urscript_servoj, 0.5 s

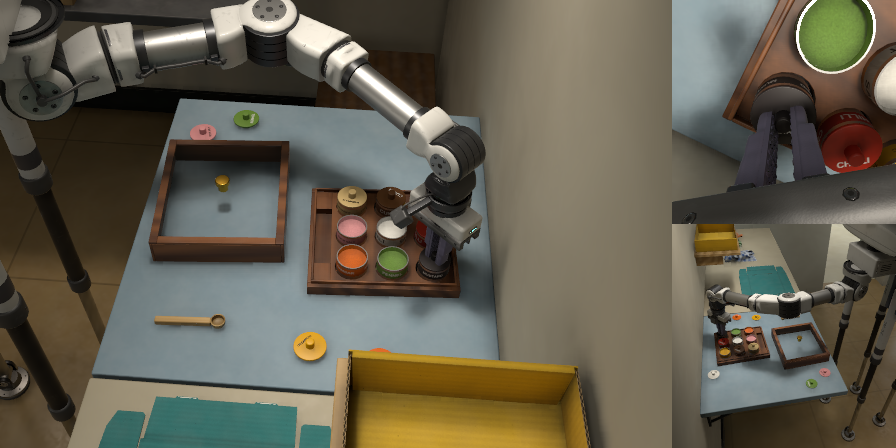R joints -16 94 99 68 83 83 92, 843 -197 63, 0 0 -100, -59 81 0, 12. Torso joints 660. Base. Camera 573 -955 1026, 9 65 -75, 99 -11 2
servoj([-0.2732, 1.6370, 1.7354, 1.1935, 1.4451, 1.4418, 1.6068])
rq_move(226)
set_torso([0.660])
set_base([0.000, 0.000, 0.0000])

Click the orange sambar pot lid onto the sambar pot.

rq_move(171)
set_base([0.000, 0.000, 0.0001])
